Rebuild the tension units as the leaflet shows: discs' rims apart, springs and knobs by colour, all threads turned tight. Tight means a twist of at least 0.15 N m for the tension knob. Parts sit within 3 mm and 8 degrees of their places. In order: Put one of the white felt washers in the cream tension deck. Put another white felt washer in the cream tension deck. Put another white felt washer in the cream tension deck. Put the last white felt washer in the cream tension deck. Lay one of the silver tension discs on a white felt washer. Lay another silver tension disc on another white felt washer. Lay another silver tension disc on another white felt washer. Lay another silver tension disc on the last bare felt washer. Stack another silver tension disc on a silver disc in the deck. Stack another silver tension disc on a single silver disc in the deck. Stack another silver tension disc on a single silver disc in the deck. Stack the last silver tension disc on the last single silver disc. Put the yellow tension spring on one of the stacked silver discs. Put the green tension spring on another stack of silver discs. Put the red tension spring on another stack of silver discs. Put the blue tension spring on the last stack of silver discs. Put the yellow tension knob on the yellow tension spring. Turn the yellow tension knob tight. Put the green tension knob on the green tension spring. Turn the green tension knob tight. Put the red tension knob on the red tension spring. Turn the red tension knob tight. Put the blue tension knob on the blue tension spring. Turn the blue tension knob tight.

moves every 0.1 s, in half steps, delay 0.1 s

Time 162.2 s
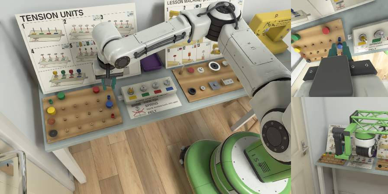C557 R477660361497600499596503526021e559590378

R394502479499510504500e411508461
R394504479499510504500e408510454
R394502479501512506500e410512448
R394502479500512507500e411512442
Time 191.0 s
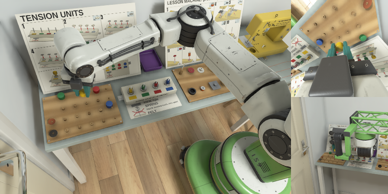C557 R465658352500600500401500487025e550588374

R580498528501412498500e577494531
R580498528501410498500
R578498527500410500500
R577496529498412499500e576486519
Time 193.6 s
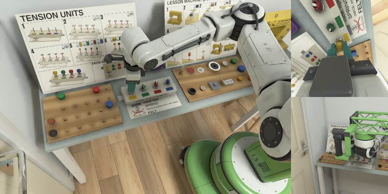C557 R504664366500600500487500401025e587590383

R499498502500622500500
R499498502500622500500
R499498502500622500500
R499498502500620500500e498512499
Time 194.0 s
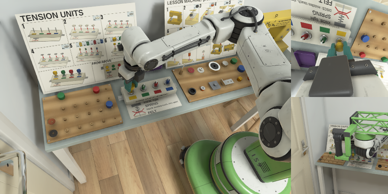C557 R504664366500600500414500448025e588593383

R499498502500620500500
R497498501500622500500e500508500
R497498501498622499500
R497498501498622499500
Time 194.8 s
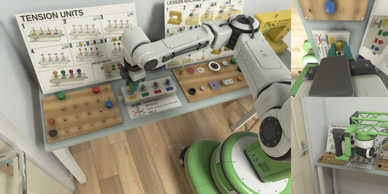C557 R504664366500600500468500595025e589600382

R497498501500622500500
R497498501500622500500e499520497
R497498501500622500500
R497498501500620500500e499518497
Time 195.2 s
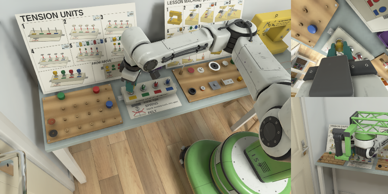C557 R504664366500600500554500584025e589604382

R497498501500620500500
R497498501500622500500e498520496
R497498501500622500500
R497498501500622500500e501522496
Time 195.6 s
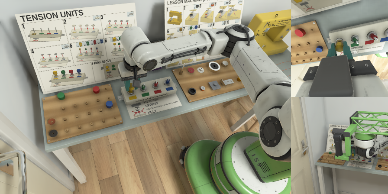C557 R504664366500600500599500511025e589609381

R497498501500614500500
R497498501500572500500
R497498501500528500500
hold
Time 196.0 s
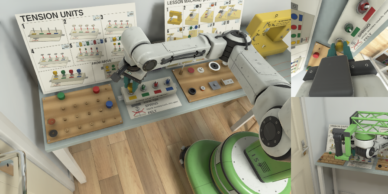C557 R504664366500600500586500449025e589612380

hold
R497498501500500500510
R497498501500500500507
hold
hold
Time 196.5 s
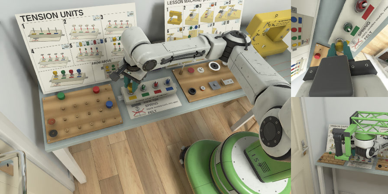C557 R504664366500600500585500448030e588612380

R502498501500492500500
R502498501500450500500e502486504
R502500501500406500500
R500500500500384500500e501474506
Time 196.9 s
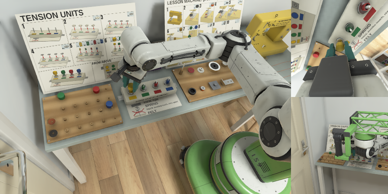C557 R504664366500600500596500471032e589610381

R500500500500380500500
R500498500500380500500e501474506
R500498500500380500500
R500498500500380500500e499474504
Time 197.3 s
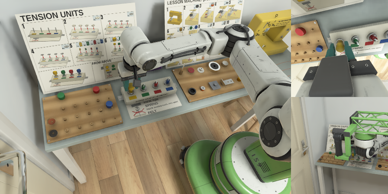C557 R504664366500600500583500556032e588605382

R500498500500380500500
R500498500499380502500
R501500498500380500500e501478503
R502500501500380500500
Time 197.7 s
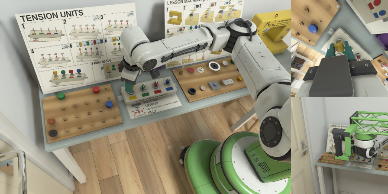C557 R504664366500600500509500600032e588600382

R500498500500380500500
R500500500500380500500e499482502
R500500500500380500500
R500498500500380500500
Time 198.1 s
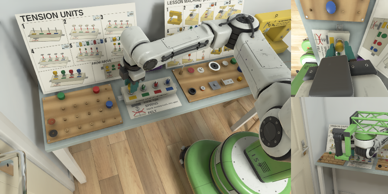C557 R504664366500600500428500569032e588596383

R500498500499380502500e497486501
R500498500499380502500
R502498501500380500500e497484501
R500500500502380501500
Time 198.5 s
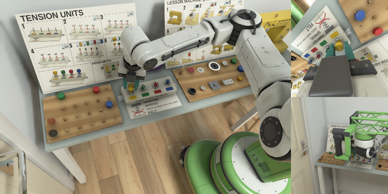C557 R504663366500600500401500487032e588593383

R500500500502380501500e497482501
R500500500500380500500
R500498500500380500500
R501498498500380500500e499488502
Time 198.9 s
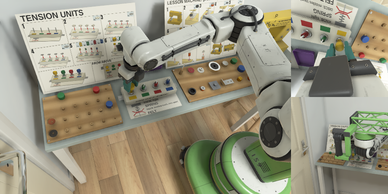C557 R504664366500600500448500414032e587591383

R501498498500388500493
R500500500500430500500
R500500500500474500500
hold
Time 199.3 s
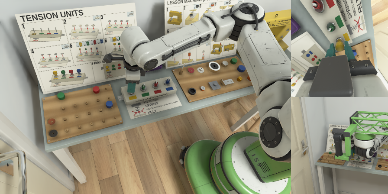C557 R504663366500600501510501401032e587589383

R500498500500500500493
R500498500500500500493
hold
R500498500500502500493
R500498500500510500504
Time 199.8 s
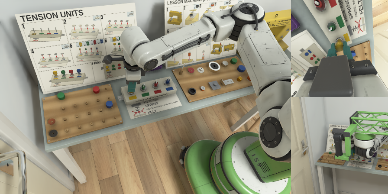C557 R504663366500600501511501401025e587589383

R500498500500550500500e502500501
R500498500500594500500
R500498500500614500500e500508500
R500498500500620500500
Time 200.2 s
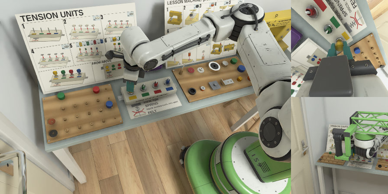C557 R504663366500600500465501407025e587590383

R500498500500620500500
R500498500500620500500e503512499
R500498500500620500500
R498498499500620500500e500510500
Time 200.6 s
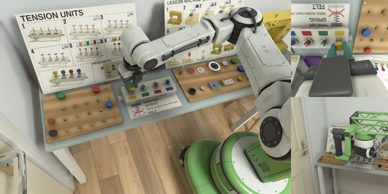C557 R504664366500600500405500469025e588593383

R498498499500620500500
R498498499500620500500e498514499
R498498499500620500500
R498498499500620500500e498510499
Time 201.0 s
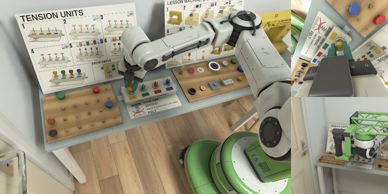C557 R504664366500600500416500555025e588597383

R496498499500620500500
R496498499500620500500
R496498499500620500500e501518498
R496498499499620502500
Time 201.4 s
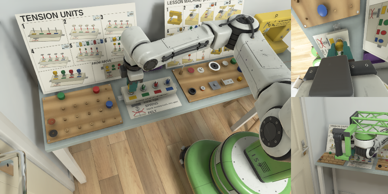C557 R504664366501600500490500600025e588600382

R497498501501620503500e499518497
R496498502502622501500
R496498502502622501500e499518497
R496498502502620501500
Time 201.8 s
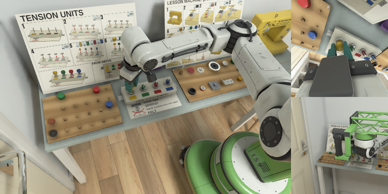C557 R504664366501600500572500570025e589604382

R496498502502620501500e502520497
R496498502502620501500
R498498503502620501500e501522496
R498498503500612500500
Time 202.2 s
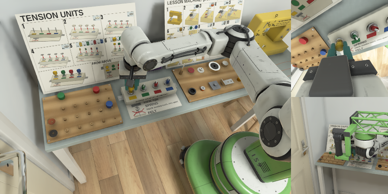C557 R504664366500600500599500488025e589609381

R498498503500572500500
hold
hold
hold
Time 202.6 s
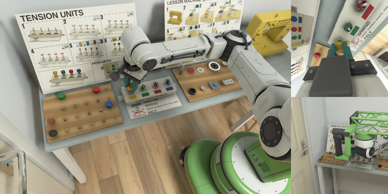C557 R504664366500600499585500448025e589612380

R499498502502500501510
R499498502502500501507
hold
hold
hold
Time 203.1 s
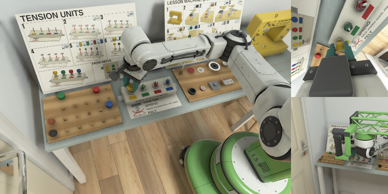C557 R504663366500600500585500447032e589612380

hold
R500500500500472500500
R500500500500426500500e501478506
R500500500500392500500
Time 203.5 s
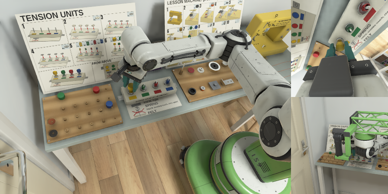C557 R504664366500600500596500470032e589610381

R502500501500382500500
R500500500500380500500e499476504
R500498500500380500500
R500498500500380500500e499474504
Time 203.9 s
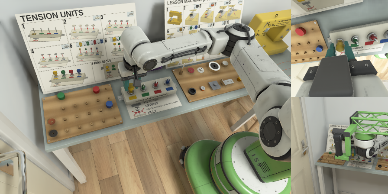C557 R504664366500600500583500555032e589605382

R500500500500380500500
R500500500500380500500e498476503
R500500500500380500500
R500498500500380500500
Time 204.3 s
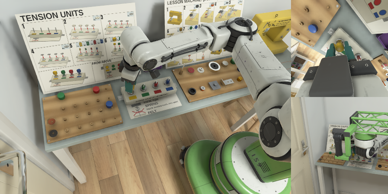C557 R504664366500600500509500600032e588600382

R500498500500380500500e499484502
R500500500500380500500
R500500500499380502500e499480502
R502500501499380502500
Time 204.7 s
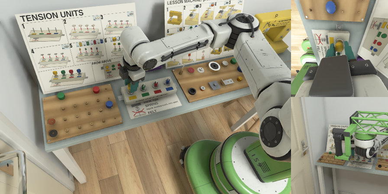C557 R504664366500600500428500569032e588597383

R502498501502380501500
R501498498502380501500e497484501
R501498498500380500500
R500500500500380500500e497484501
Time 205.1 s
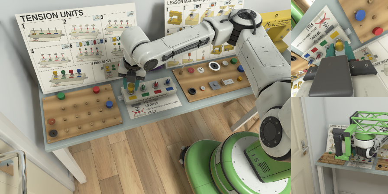C557 R504663366500600500401500487032e588593383

R500500500500380500500
R500498500500380500500
R500500500500380500500e497484501
R500500500499380502500
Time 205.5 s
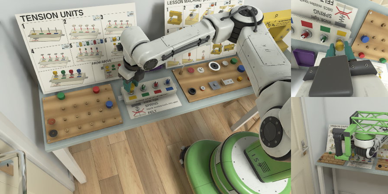C557 R504664366500600500448501415032e587590383

R500498500499380502500
R500498500500406500493e496488499
R500500500500454500500
R500500500500488500500
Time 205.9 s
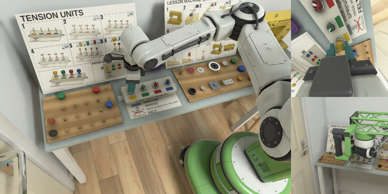C557 R504663366500600500510500401029e587588383

R500500500500500500493
R500500500500500500493
hold
R500500500500528500493
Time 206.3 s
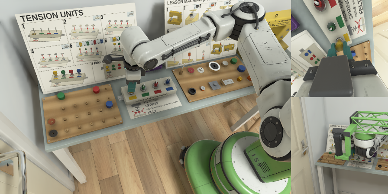C557 R504664366500600500511500401025e587588383

R500500500500576500504
R500500500500608500500e500510500
R500500500500618500500
R500500500500620500500
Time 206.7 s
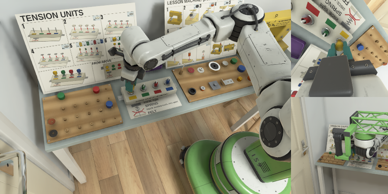C557 R504664366500600500445500417025e587591383

R500500500500620500500e500508500
R500500500500620500500
R498500499500620500500
R498500499500620500500
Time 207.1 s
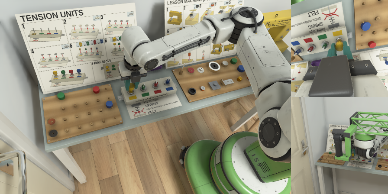C557 R504664367500600500400500491025e588593383

R498500499498620499500e498512499
R498500499498620499500
R498500499500620500500
R498500499500620500500e498514499
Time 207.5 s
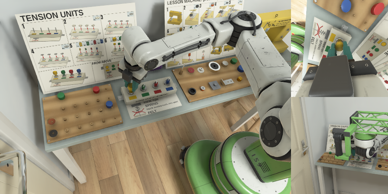C557 R504664366500600500431500572025e589597383

R496500499500620500500
R496500499500620500500
R496500499500620500500e497518498
R496500499499620502500
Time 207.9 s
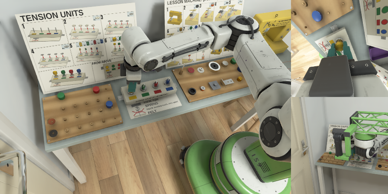C557 R504664366501600500513499599025e589600382

R494500501499620502500
R496500502500620500500e499520497
R496500502500620500500
R496500502502620501500e498522496
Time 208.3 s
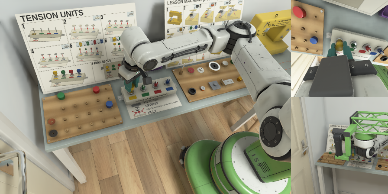C557 R504664366501600500585499553025e589605382

R496500502502622501500
R496500502502622501500e501522496
R498500503502620501500
R498500503502594501500e498516496
